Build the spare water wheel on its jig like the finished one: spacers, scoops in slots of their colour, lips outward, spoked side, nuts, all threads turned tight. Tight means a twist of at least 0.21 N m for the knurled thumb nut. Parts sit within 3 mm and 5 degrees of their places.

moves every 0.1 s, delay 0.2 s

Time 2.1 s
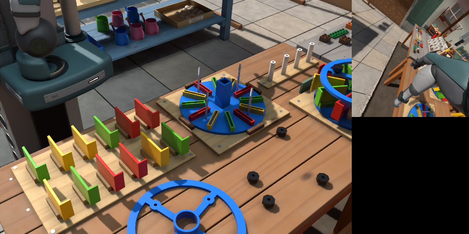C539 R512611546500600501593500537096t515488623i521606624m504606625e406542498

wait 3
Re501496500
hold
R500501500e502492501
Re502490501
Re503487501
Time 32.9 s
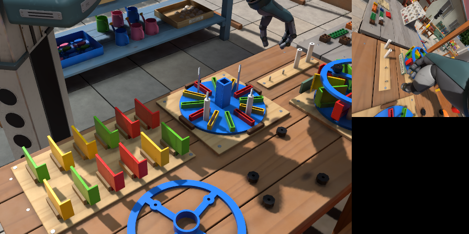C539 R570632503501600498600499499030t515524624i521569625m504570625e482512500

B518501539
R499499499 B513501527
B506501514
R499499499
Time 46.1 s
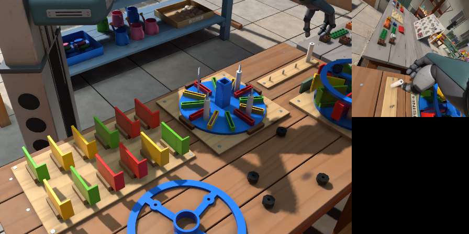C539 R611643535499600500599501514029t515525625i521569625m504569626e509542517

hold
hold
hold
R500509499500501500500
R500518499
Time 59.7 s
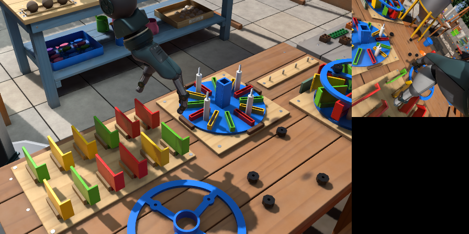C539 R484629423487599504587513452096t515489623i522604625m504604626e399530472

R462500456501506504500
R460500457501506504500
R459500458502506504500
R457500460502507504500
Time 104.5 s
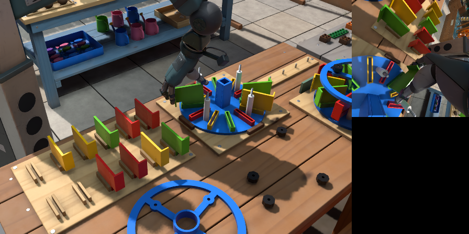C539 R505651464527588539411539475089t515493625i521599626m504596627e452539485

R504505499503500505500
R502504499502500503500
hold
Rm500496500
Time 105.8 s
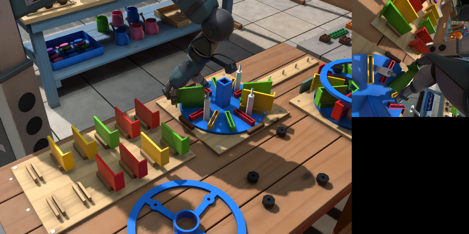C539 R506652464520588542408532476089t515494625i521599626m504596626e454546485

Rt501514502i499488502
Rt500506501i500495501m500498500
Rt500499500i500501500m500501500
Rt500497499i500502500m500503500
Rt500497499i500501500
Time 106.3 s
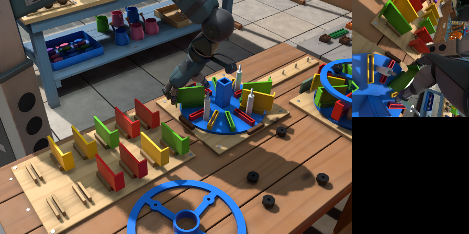C539 R506652464520588542408532476089t515495625i521600626m504597626e454547485

hold
hold
R500499499t500501500
R500497498t500501500
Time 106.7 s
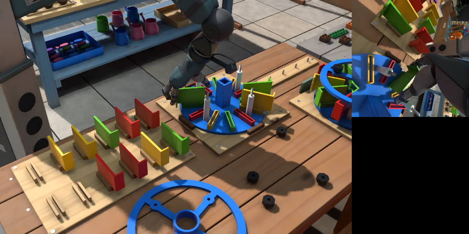C539 R506652464520588542408532476094t515491624i521602625m504599626e454546485

R500485498500500499500
R500470499
R499458495502494496500t500499500m500503500
R498454487504485490500t500498500i500501500m500504500
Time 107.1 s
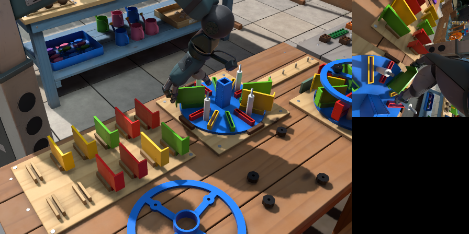C539 R506646463521588542409533476093t515493624i521602625m504599626e453541485

R496464478505476484500t500498500m500504499
R495480473504469481500i500502500
R495492471502464480500t500499500
R495497470499462481500
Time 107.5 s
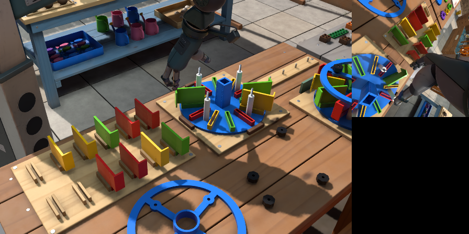C539 R505631457523582552425549456096t515490624i521602626m504603626e447530484

R495499471497461483500
R495500472494461484500
R494500474491461486500
R494499474489461488500
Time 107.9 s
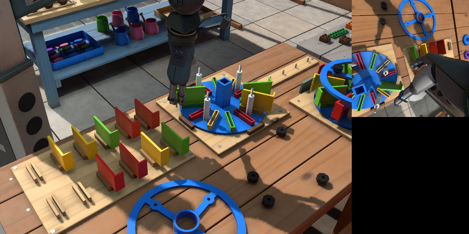C539 R503630444511578561474562426096t515490624i521604625m504604626e440524479

R493501475487461490500
R492504475485461492500
R492512477484462494500
R491522479483465496500
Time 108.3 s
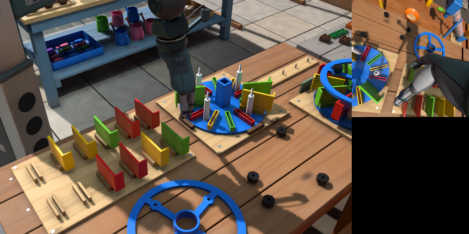C539 R499631433493587549531548418096t515490624i521604625m504604626e436520476

R493527485487475498500
R496526492493487499500
R498519497497495499500
hold
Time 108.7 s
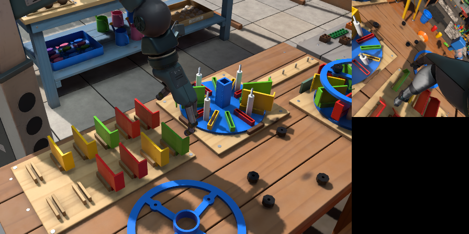C539 R496640424481595524566530431096t515490624i521604625m504604626e434522473

hold
R500499500500500500500
hold
hold
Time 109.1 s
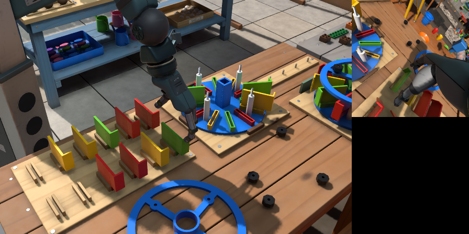C539 R496643424481596522568529433096t515490624i521604625m504604626e435524472

R500509501
R500517501
R500522501
R500523501
R500520501
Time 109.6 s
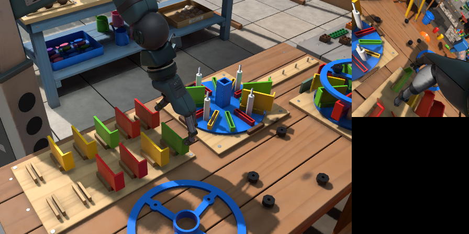C539 R496647424481596522568529433096t515490624i521604625m504604626e436527471

R500515500
R500509500
hold
hold
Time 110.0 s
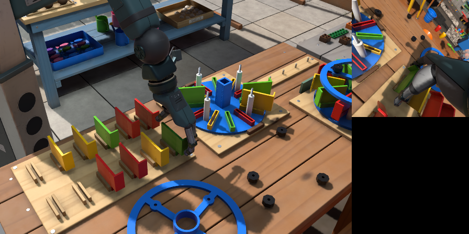C539 R496656424481596522568529433096t515490624i521604625m504604626e438533469

Rt500507501i500494501m500495500
Rt500513501i500492501m500489500
Rt500510501m500488500
Rt501505502i500497501m500502500
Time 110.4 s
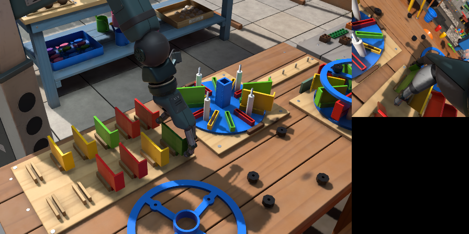C539 R496656424481596522568529433094t515491623i521601625m504600625e438533469

Rt501512504i500492502m500501500
Rt500519503i499487503m500497501
Rt500520503i499485502
Rm500495500
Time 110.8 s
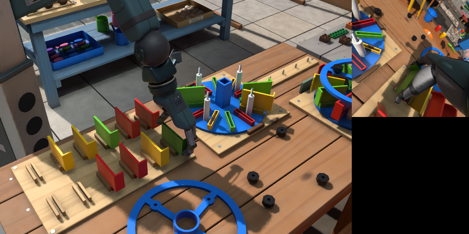C539 R496656424481596522568529433091t515494625i521600625m504600625e438533469

Ri500484502m500495500
hold
hold
R500483500
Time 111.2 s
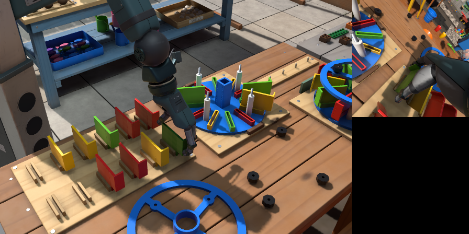C539 R496656424481596522568529433089t515495625i521600625m504599626e438533469

R500465500
R500450500
R497445503
R493445507
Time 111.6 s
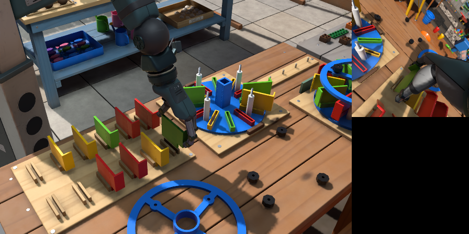C539 R496646424481596522568529433089t515496625i522600625m504599626e437528471

R487451511
R484466515
R483483515
R490495509
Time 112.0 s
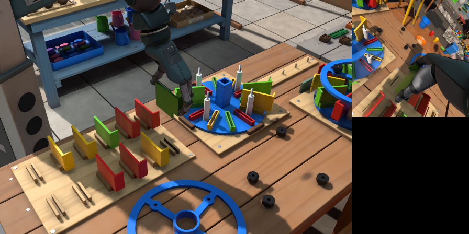C539 R492624427482596522568528432089t515496625i522600625m504599626e429512477

R497499503
R500500500501500501500
R500500500
hold
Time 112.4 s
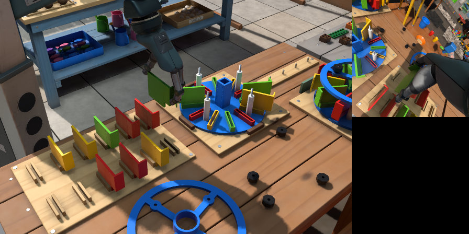C539 R488622431481596522568529433089t515496625i522600625m504599626e425506481

hold
hold
B504500498
B511500494
B520500490
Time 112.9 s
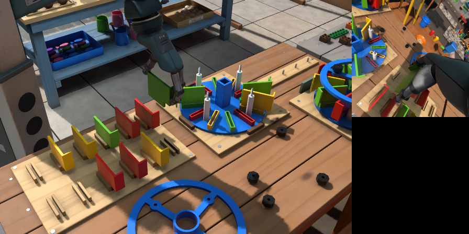C539 R488622431481595523568530433089t515496625i522600625m504599626e426506481

B528500486
B536499482
B542499478
Rt501517502i498484502m500495500 B549499476
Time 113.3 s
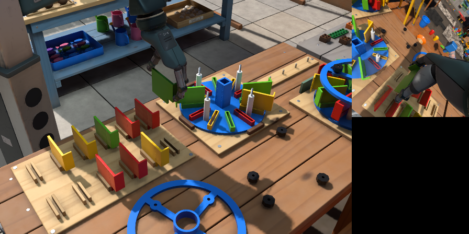C539 R491622436482595523565530430089t515496625i522600625m504599626e431506488

B554499475
R500500500 B560498471
B564498468
B568498468
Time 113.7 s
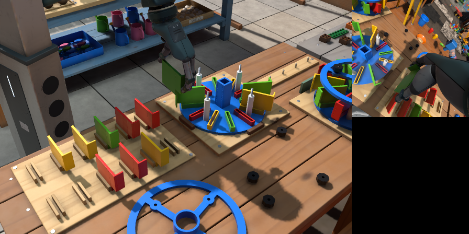C539 R496622445483595524560530426088t515496625i521600625m504599626e438506499

B570498467
B572498465
B572498465
B572498465
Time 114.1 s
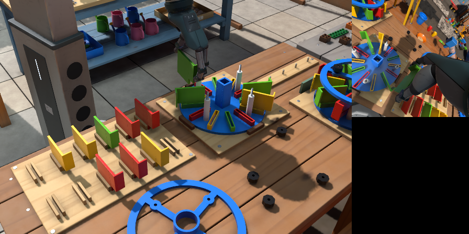C539 R507622458486595526551530420088t515496625i520599625m504599626e457506521

B571497465
B569498466
B565498470
B562498471
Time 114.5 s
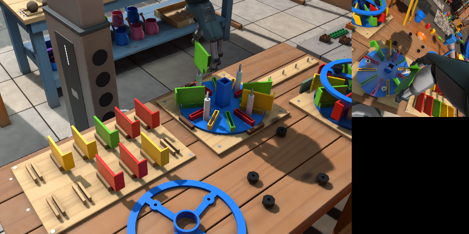C539 R516622468488595527544530415088t515496625i520599625m504599626e470506533

B557498472
B551498476
B544499479
B537499484
